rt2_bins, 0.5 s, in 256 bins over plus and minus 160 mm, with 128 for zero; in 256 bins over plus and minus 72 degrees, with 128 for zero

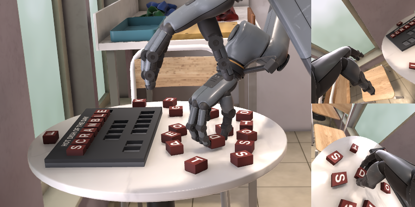R 366 -180 30, 1 0 -100, 88 47 1, 34, tips 16 19 124, 26 69 125, 6 69 125, -13 40 66. L 427 100 236, 0 0 -100, -100 0 0, 96, tips 17 13 122, 29 -106 123, 6 -107 125, -18 -107 121. Base. Camera 468 872 419, 2 -96 -28, -100 0 -6

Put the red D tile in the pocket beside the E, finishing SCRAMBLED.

0 185 70 153 128 128 111 212 129 139 126 127 122 127 128 124 126 128 128 125 128 128 128 128 128 128 0 128 128 128 128 128 128 128 128 128 128 128 128 128 128 128
